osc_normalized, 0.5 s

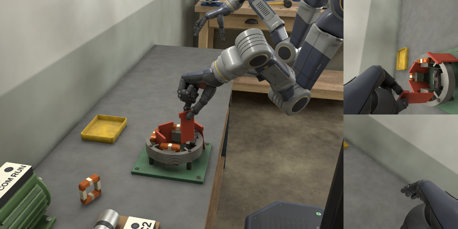R 487 -314 1001, 13 19 -97, 98 14 16, 96, tips 15 -12 123, 21 106 124, 4 106 125, -13 107 122, -28 104 102. L 448 372 978, 35 36 -86, -71 70 0, 0, tips 15 -39 124, 16 -54 126, 6 -44 66, -10 -41 58, -21 -41 53. Base. Camera 307 1178 1394, 20 -87 -46, -97 -23 1

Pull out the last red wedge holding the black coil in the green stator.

[-0.002, 0.002, 0.002, 0.000, 0.000, 0.000, -1.00, 0.000, 0.000, 0.000, 0.000, 0.000, 0.000, 0.000, 0.000, 0.000, 0.000, 0.000, 0.000, 0.000, 0.000, 0.000, -0.095, 0.094, -0.343, 0.121, 0.119, 0.001, 1.00, 0.000, 0.000, 0.000, 0.000, 0.000, 0.000, 0.000, -0.007, -0.018, -0.003, -0.004, -0.006, -0.003, -0.009, -0.012, 0.000, 0.000, 0.000]
